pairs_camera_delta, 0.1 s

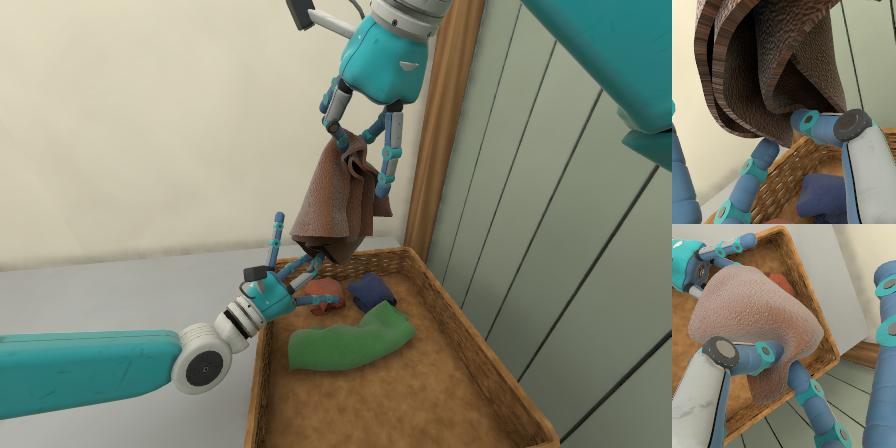R 20 -101 302, -28 53 80, 85 -26 46, 3, tips 0 -9 121, 76 0 122, 0 7 118, -75 0 122. L -40 62 432, 67 -54 51, 57 -6 -82, 16, tips 0 15 123, 96 0 109, 0 -14 123, -91 0 113. Base. Head 9 29. Camera 513, 0 -88 -48

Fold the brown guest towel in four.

R: position x=+0 y=+0 z=+0 rotation rx=+0.0 ry=+0.0 rz=+0.1 grip=-3 thumb thumb_x=+0 thumb_y=+19 thumb_z=-13 index index_x=+0 index_y=+0 index_z=+0 middle middle_x=+0 middle_y=-22 middle_z=-18 ring ring_x=+0 ring_y=+0 ring_z=+0 | L: position x=-1 y=+0 z=+2 grip=+12 thumb thumb_x=+0 thumb_y=+5 thumb_z=+0 index index_x=+0 index_y=+0 index_z=-1 middle middle_x=+0 middle_y=-7 middle_z=+0 ring ring_x=-3 ring_y=+0 ring_z=-3 | base forward=+0 left=+0 turn_left=+0.0 | head pan=+0.0 tilt=+0.1
